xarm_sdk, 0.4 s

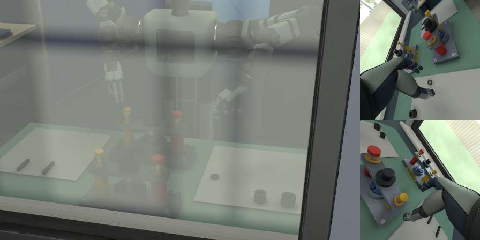R 453 -107 208, -4 9 -99, 96 29 -1, 73, tips 12 -4 105, 20 82 105, 6 81 105, -8 33 55. L 451 248 172, 0 0 -100, -59 81 0, 56, tips 12 -5 105, 20 -73 105, 5 -73 105, -9 -34 55. Base. Camera 1944 450 844, -88 -21 -42, -23 97 -1
right.set_servo_cartesian([453.1, -106.9, 208.5, -179.2, -5.8, 107.1])
right.set_gripper_position(765)
right.move_thumb(12.4, -3.6, 104.5)
right.move_index(20.3, 81.8, 105.4)
right.move_middle(5.6, 81.2, 105.4)
right.move_ring(-8.2, 33.5, 55.4)
left.set_servo_cartesian([451.3, 247.6, 172.1, -179.9, 0.2, -144.1])
left.set_gripper_position(590)
left.move_thumb(12.3, -4.7, 104.7)
left.move_index(20.0, -73.1, 105.3)
left.move_middle(4.9, -73.5, 105.5)
left.move_ring(-8.5, -33.6, 55.0)
base.move(0.0, 0.0, 0.0)

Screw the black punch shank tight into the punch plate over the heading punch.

right.set_servo_cartesian([452.9, -162.6, 203.5, -179.6, -3.1, 123.8])
right.set_gripper_position(770)
right.move_thumb(12.6, -3.8, 104.5)
right.move_index(20.4, 81.9, 105.4)
right.move_middle(5.6, 81.4, 105.4)
right.move_ring(-8.2, 33.4, 55.5)
left.set_servo_cartesian([451.3, 247.0, 172.3, -179.9, 0.2, -144.1])
left.set_gripper_position(592)
left.move_thumb(12.4, -3.9, 104.6)
left.move_index(20.0, -73.0, 105.3)
left.move_middle(4.9, -73.7, 105.5)
left.move_ring(-8.5, -33.5, 54.9)
base.move(0.0, -0.1, 0.0)
